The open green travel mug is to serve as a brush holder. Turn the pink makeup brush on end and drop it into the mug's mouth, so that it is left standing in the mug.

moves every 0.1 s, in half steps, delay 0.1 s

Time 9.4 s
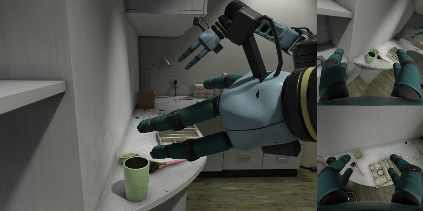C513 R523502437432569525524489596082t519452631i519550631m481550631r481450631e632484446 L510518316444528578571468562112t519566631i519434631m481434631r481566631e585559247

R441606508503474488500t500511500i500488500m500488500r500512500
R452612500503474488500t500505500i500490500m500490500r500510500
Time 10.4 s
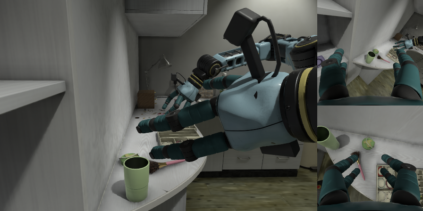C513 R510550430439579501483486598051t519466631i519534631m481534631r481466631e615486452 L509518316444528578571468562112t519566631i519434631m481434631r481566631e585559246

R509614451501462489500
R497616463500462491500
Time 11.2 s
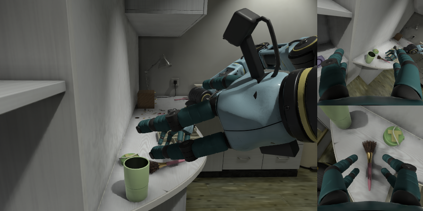C513 R509579421448584481452489587053t519465631i519535631m481535631r481465631e601496454 L509518316444528578571468562112t519566631i519434631m481434631r481566631e585559246

hold
R501498498
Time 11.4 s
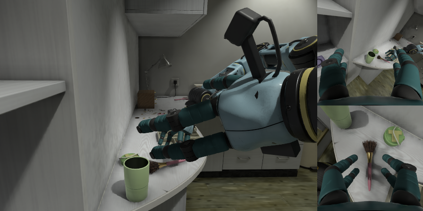C513 R509579421448584481451490587053t519465631i519535631m481535631r481465631e601496454 L509518316444528578571468562112t519566631i519434631m481434631r481566631e585559246

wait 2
R503496497
R503494497
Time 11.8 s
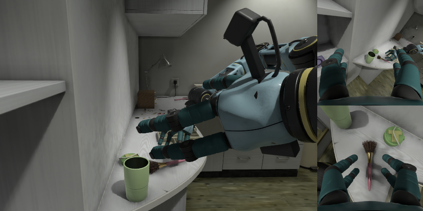C513 R509579421448584481451490587053t519465631i519535631m481535631r481465631e601496454 L509518316444528578571468562112t519566631i519434631m481434631r481566631e585559246

hold
hold
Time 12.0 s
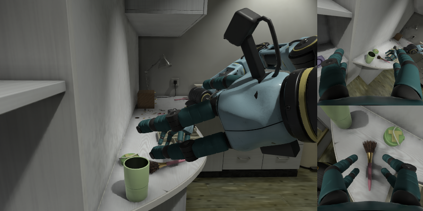C513 R509579421448584481451490587053t519465631i519535631m481535631r481465631e601496454 L509518316444528578571468562112t519566631i519434631m481434631r481566631e585559246

hold
R501502498t500501500i500499500m500499500r500501500
R497514497t500512500i500488500m500488500r500512500
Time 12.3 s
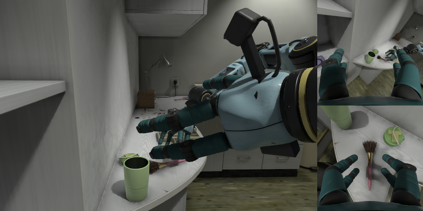C513 R509579421448584481451490587053t519465631i519535631m481535631r481465631e601495454 L509518316444528578571468562112t519566631i519434631m481434631r481566631e585559246

R492526494
R487536494t500502500i500498500m500498500r500502500
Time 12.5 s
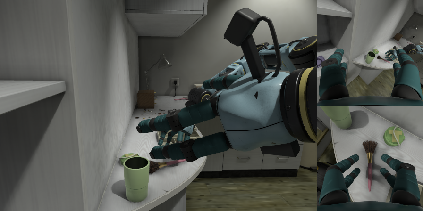C513 R509580421448584481451490587042t519472631i519530631m481530631r481470631e601496454 L509518316444528578571468562112t519566631i519434631m481434631r481566631e585559246

R485540493t500506498i500489497m500489497r500511497
R489538495t500503500i500496500m500496500r500504500
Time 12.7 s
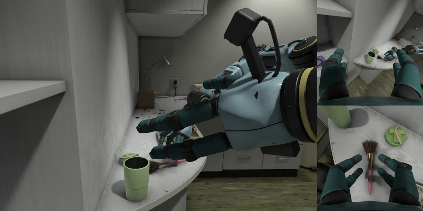C513 R508583420449584481451490587037t519474631i519527631m481527631r481473631e599498454 L509518316444528578571468562112t519566631i519434631m481434631r481566631e585559246

R491536496t500508499i500487497m500487497r500513497
R495532498t500514496i500478492m500478492r500522492
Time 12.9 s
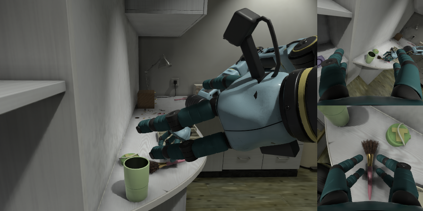C513 R506587420449584481451490587027t519478630i519521630m481521630r481479630e596500453 L509518316444528578571468562112t519566631i519434631m481434631r481566631e585559246

R497528497t500499501i500502501m500502501r500498501
R499522497
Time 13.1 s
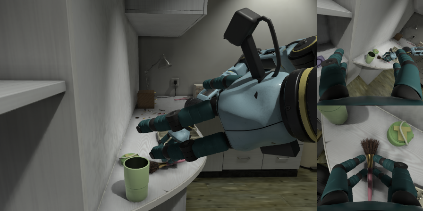C513 R506590420448584481451490587008t519486628i519510627m481510627r481490627e595502453 L509518316444528578571468562112t519566631i519434631m481434631r481566631e585559246

R499514497
R499508497
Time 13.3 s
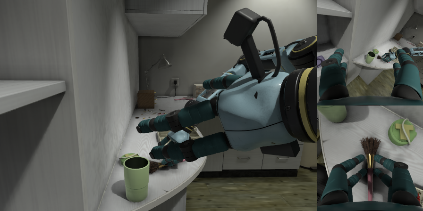C513 R506592420449584481451490587022t519479631i519518630m481518630r481482630e594503453 L509518316444528578571468562112t519566631i519434631m481434631r481566631e585559246

R501502498
hold
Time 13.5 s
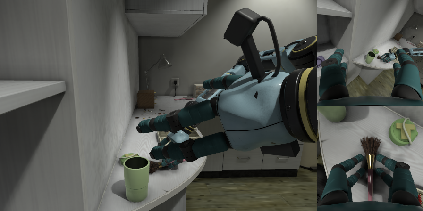C513 R505592420448584481451490587027t519478631i519521631m481521631r481480631e593503453 L509518316444528578571468562112t519566631i519434631m481434631r481566631e585559246

Rt500505500i500495500m500495500r500504500
hold
Rt500505500i500495500m500495500
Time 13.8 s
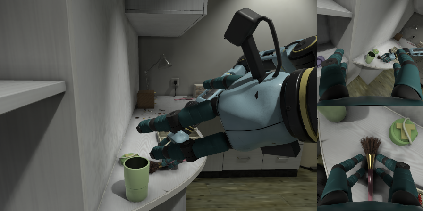C513 R505592420448584481451490587026t519479631i519521631m481521631r481480631e593503453 L509518316444528578571468562112t519566631i519434631m481434631r481566631e585559246

Rt500506500i500495500m500495500r500504500
Rt500505500i500495500m500495500r500504500
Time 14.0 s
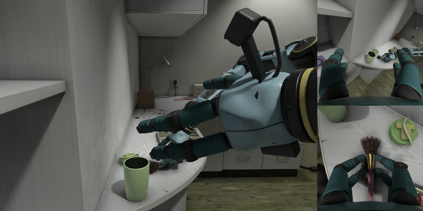C513 R506592420449584481451490587018t519483631i519517631m481517631r481483631e593503453 L509518316444528578571468562112t519566631i519434631m481434631r481566631e585559246

Rt500506500i500495500m500495500
Rt500506500i500495500m500495500r500504501
